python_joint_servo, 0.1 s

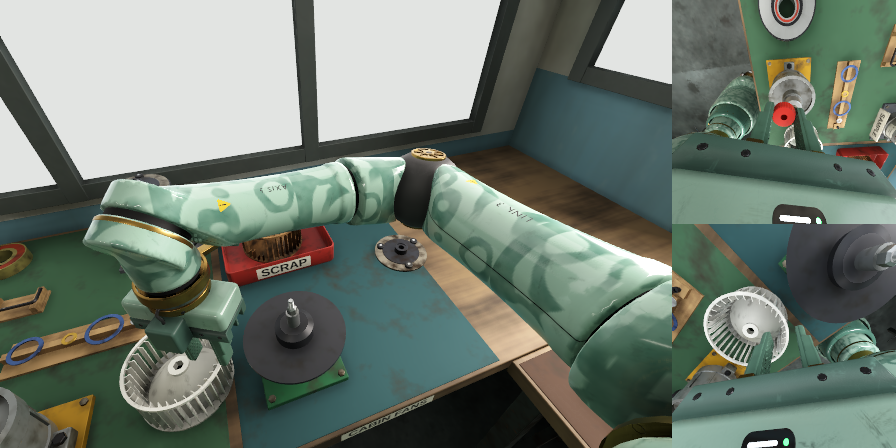R joints 91 15 -83 103 -137 119 -93, 425 -9 955, 0 0 -100, -64 -77 0, 32. L joints 142 54 -124 111 144 -101 143, 450 283 1074, 1 0 -100, 90 -44 1, 28. Torso joints 294. Base. Camera 158 -43 1340, 67 -39 -63, -50 -86 0
right.servo_j([1.592, 0.261, -1.448, 1.805, -2.392, 2.082, -1.624])
right.gripper.move(0.032)
left.servo_j([2.482, 0.943, -2.166, 1.933, 2.519, -1.766, 2.498])
left.gripper.move(0.028)
torso.move(0.294)
base.move(0.000, 0.000, 0.000)

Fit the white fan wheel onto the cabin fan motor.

right.servo_j([1.547, 0.264, -1.475, 1.804, -2.419, 2.038, -1.604])
left.gripper.move(0.000)
